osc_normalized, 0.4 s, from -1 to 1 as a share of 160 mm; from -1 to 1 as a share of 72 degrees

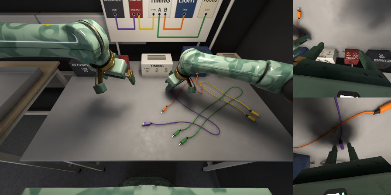R 568 -127 30, 25 18 -95, -61 79 -1, 32. L 496 112 157, 41 -10 -90, 26 97 1, 110. Base. Head 0 52. Camera 163 0 463, 61 0 -79, 0 -100 0

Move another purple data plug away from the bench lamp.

[0.001, 0.000, -0.058, 0.000, 0.000, 0.000, 0.41, 0.000, 0.000, 0.000, 0.000, 0.000, 0.000, -1.00, 0.000, 0.000, 0.000, 0.000, 0.000]
